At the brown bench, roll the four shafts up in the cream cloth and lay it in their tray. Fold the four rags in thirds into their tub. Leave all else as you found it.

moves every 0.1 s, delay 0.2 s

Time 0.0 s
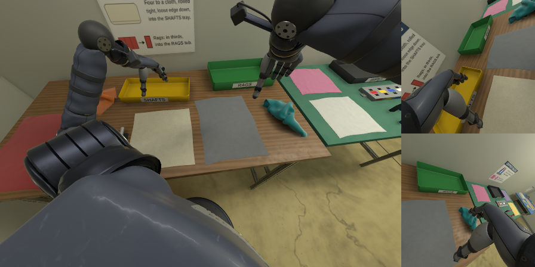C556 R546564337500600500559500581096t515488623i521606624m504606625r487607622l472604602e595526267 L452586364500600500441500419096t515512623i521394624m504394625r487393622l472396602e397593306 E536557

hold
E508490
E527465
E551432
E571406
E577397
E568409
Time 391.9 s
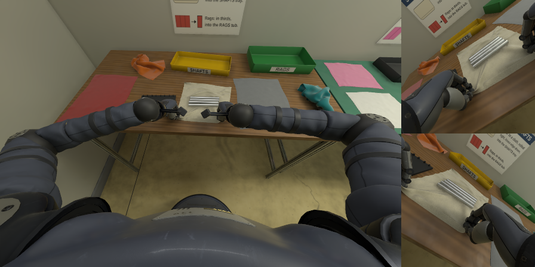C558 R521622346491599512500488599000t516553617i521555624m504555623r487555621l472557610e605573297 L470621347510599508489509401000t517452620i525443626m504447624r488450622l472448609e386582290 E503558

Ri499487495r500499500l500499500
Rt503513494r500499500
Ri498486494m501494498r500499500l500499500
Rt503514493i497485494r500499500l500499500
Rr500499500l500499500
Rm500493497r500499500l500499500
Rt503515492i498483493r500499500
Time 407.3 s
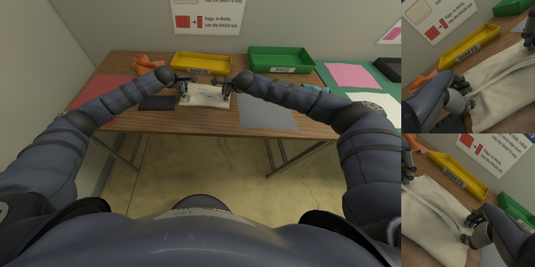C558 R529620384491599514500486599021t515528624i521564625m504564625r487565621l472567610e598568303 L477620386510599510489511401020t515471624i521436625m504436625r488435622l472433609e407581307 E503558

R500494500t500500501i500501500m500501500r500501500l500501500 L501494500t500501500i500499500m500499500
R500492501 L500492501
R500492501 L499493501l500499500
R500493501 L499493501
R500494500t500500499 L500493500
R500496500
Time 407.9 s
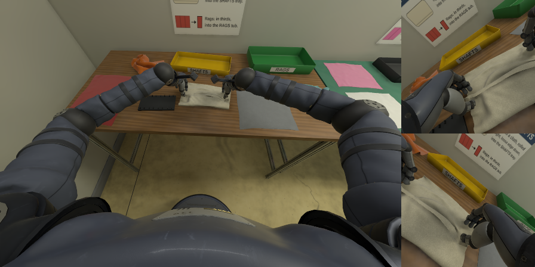C558 R529616384491599514500486599022t515528625i521565625m504565625r487566621l472568610e598567304 L478617387510599510489511401022t515471624i521435625m504435625r488434622l472432609e407580308 E503558

hold
hold
R500500500
R499499499t500495500i500505500m500505500r500505500l500505500 L498498501500501500500t500504500i500496500m500496500r500496500l500496500
R495494491504501498500t500487500i500513500m500513500r500513500l500512500 L486491502502506500500
R490489483509502496500t500496500i500504500m500504500r500504500l500504500 L473484504504511500500
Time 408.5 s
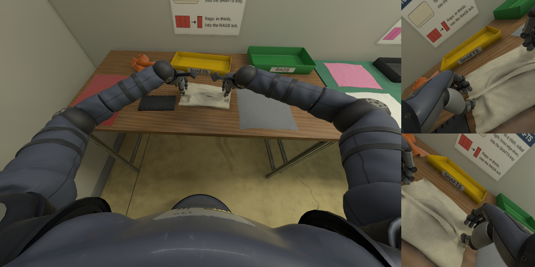C558 R529615384491599514500486599022t515528624i521565625m504565625r487566621l472568610e599566304 L478615387510599510489511401022t515472624i521435625m504435625r488434622l472432609e407579308 E503558

R486489480509503496500t500491500i500508500m500508500r500508500l500508499 L466484504503514499500t501503500i500497500m500497500r500497500l500497500e470486487
R484491481507503497500t500497500i500503500m500503500r500503500l500503499 L465488503501514499500t501504500i500497500m500497500r500496500l500497500e472485487
R483494482506502497500t500488500i500512500m500512500r500512500l500512500 L466492504501514499500i500497500m500497500l500497500
R483497483505502497500t500497500i500503500m500502500r500502500l500505500e490500506 L467495504501514499500t500504500i500497500m500497500r500497500l500497500
R483497483505502498500t500491500i500509500m500509500r500509500l500508500 L467496503501514500500i500497500m500497500r500498500
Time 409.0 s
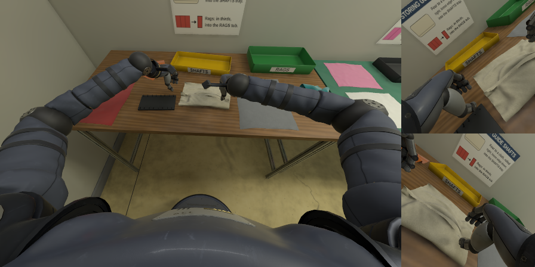C558 R522610375498596528503472596049t515515624i521579625m504579625r487579622l472582609e597567304 L461608389513599511466515407035t515478624i521428625m504428625r487427622l472426609e393573302 E503558

R483496484505502498500t500486500i500514500m500514500r500514500l501508498 L468496503500513500500m500498500l500498500
R489498489t500483500i500517500m500518500r500516500l501511496 L480497502500509500500
Rr500512500l500509496
Rl499507497 L501500500
R501500500500500500500
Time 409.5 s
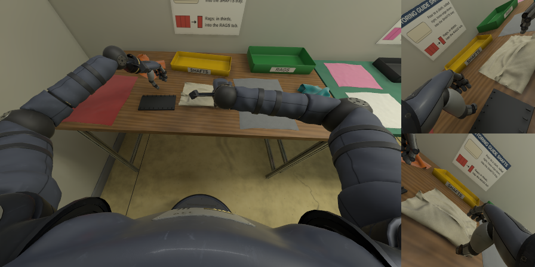C558 R516609369502594534505466594087t515496624i521598626m504598626r487598622l473594607e593568307 L449607390515598509449516415040t515480624i521426625m504426625r487425622l472423609e388571298 E503558

R500500500t501500500
Rt517509502i501508497m500503500
Rt547536495i502522491m500514498r500509498l499502499
Rt557564478i504532483m500534492r498520494l496509495
Rt537582459i505535475m501542484r497531487l492515489
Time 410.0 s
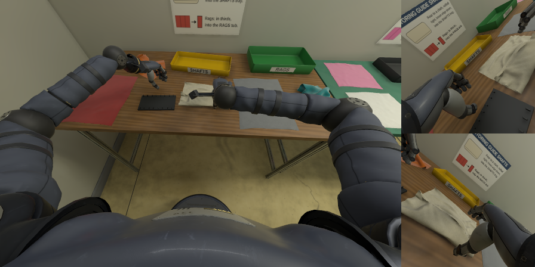C558 R516609369502594534505466594086t535505626i522608622m504604625r487602622l472600605e593568307 L449607390515598509450516415040t515480624i521426625m504426625r487425622l472423609e388571298 E503558

Rt498576455m501532483r496535478l490520482
Rt482549468m501519485r497524482l492513487
Rt480522488i500503496m500510491
Rt489506499m500505495r499503496l498504495
R499502498t495502500m500502498
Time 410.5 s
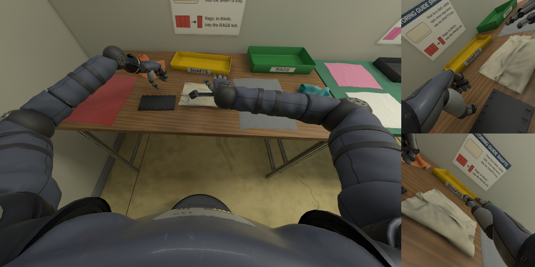C558 R516609369502594534505466594031t561602574i527643598m505652604r483644599l461618591e593568307 L449607390515598509450515415040t515480624i521426625m504426625r487425622l472423609e388571298 E503558

R490515491503500500500
R480529483505500500500
R474537478505500499500e478527501
R475536478506500499500e477524501
R480530483505500500500
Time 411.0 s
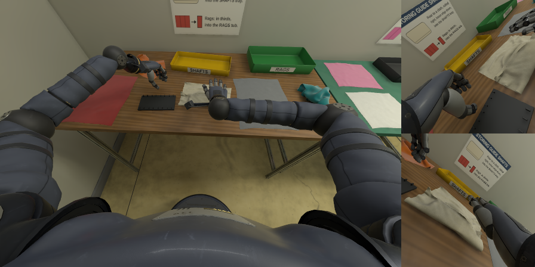C558 R509619363502592539504461592030t556604574i526643597m505654602r482645597l461619590e587576307 L449607390515598509450515415040t515480624i521426625m504426625r487425622l472423609e388571298 E503558

R486524488504500500500
R489521490504500500500
R490520490503500500500
R494512494
R498504498
